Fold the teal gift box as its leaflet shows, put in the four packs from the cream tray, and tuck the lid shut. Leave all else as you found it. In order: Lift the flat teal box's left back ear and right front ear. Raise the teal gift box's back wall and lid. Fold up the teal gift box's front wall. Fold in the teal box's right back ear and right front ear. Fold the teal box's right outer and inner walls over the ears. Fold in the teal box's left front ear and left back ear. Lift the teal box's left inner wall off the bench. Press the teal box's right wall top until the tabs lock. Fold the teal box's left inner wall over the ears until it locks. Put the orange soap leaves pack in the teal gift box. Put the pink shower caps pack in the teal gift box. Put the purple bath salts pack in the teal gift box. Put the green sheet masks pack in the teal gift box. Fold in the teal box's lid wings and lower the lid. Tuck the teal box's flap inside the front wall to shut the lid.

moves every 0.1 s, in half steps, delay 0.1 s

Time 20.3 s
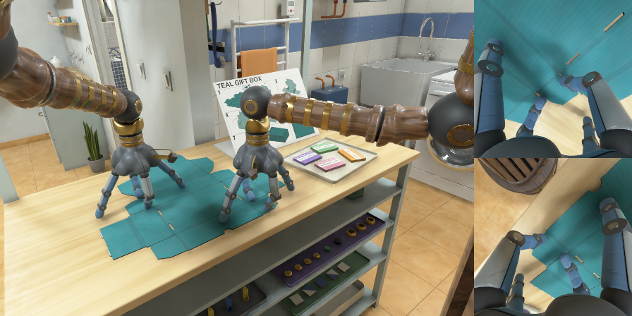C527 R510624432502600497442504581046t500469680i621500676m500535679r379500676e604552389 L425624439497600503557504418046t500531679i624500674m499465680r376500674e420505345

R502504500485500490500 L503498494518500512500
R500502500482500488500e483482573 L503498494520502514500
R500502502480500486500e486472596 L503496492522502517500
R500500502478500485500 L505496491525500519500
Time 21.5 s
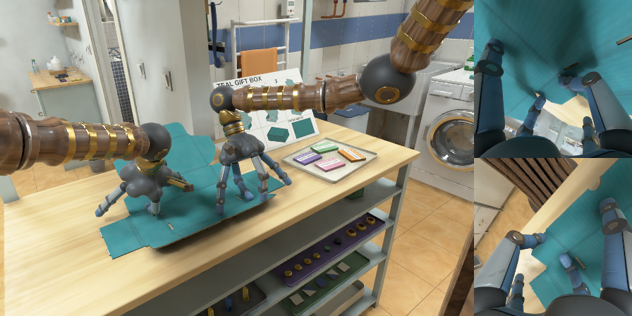C527 R508620435531584455452554569047t500467681i621500676m500534678r379500676e578537422 L428620436464577552544563437046t500529677i624500674m500463681r376500674e418520312

R500502504474498483500 L505496489529500521500
R500504502478500485500 L505496489526500519500
R502504500480500486500 L505496491524502517500e529530470
R504504498485500490500 L503498494518502512500
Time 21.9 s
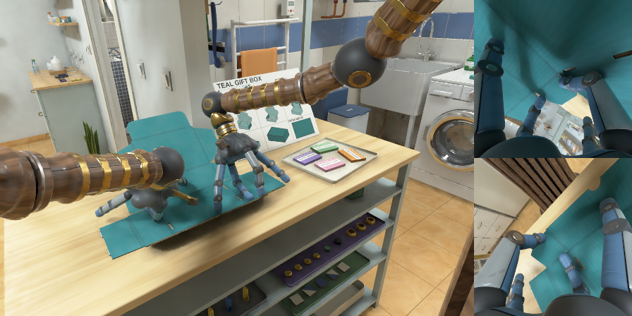C527 R506619436539574445458568560046t500468681i621500676m500533679r379500676e564529428 L429619434455562564536578449046t500530678i624500674m500464681r376500674e425528303

L502500496511500509500
R507506493491500495500
hold
hold
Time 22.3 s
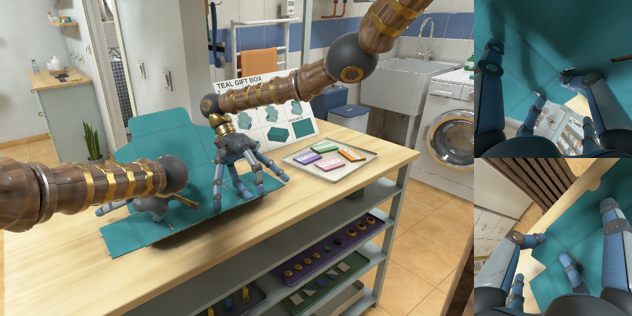C527 R506619436540572444458569559046t500468681i621500676m500533680r379500676e563528428 L429619434454560566534580451046t500530679i624500674m499465681r376500674e425529302

Rt500527485i501500499m500470482r499500499 Lt500479488m501535480
Rt500512492i510500494m500485490r490500494 Lt500493494i508500495m501519489r492500495
Rt500490497i519500487m500508497r481500487 Lt500512499i517500488m500495496r483500488
Rt500484498i520500486m500519499r480500486 L500502498t500515499i516500488m500483498r484500488
Rt500479501i515500489m500524501r485500489 Lt500520500i513500490r487500490
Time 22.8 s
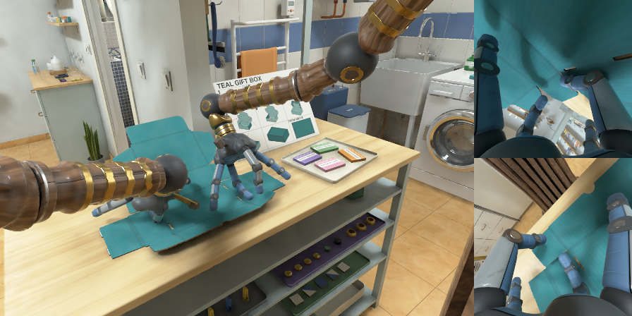C527 R506619436540572443458569559045t500464678i634500667m500530675r366500667e563528428 L429618434454560566534580451046t500533677i635500667m500467676r365500667e425528302

Ri509500493m500530505r491500493 Lt500524502i509500493m500486502r491500493
Rm500532505 Lt500524502
Rt500499500m500535505 Lt500524502
Rm500538505 Lt500525503
